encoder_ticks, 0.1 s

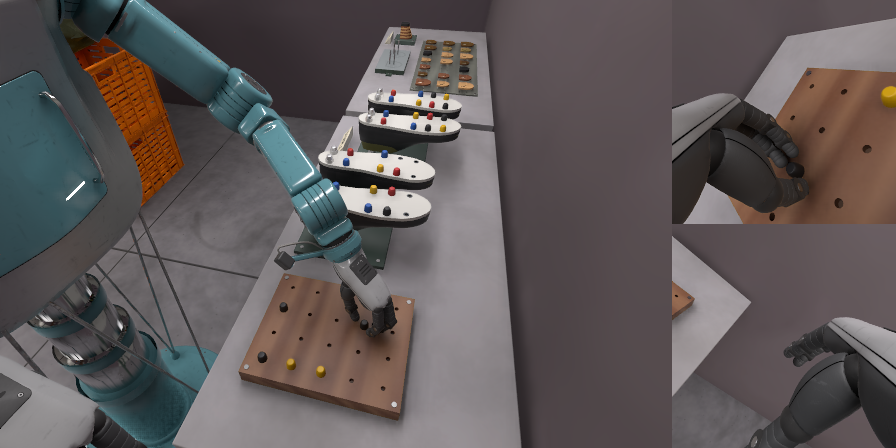R joints 29 34 -29 137 24 -107 46, 407 -196 240, 0 0 -100, 100 0 0, 96, tips 15 -12 123, 21 106 124, 4 106 125. L joints 41 25 -59 75 27 -47 30, 540 139 15, 0 0 -100, -95 32 0, 22, tips 15 -28 124, 24 -65 125, 6 -65 125. Torso joints 401. Base. Camera 627 -218 586, -26 68 -68, 94 34 -1
2380,2438,1721,3606,2321,832,2566,96,15,-12,123,21,106,124,4,106,125,2513,2338,1379,2906,2360,1513,2385,22,15,-28,124,24,-65,125,6,-65,125,401,0,0,2048

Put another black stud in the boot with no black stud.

2380,2439,1721,3606,2321,832,2566,96,15,-12,123,21,106,124,4,106,125,2513,2339,1380,2909,2360,1512,2386,16,15,-32,124,24,-61,125,6,-60,125,401,0,0,2048
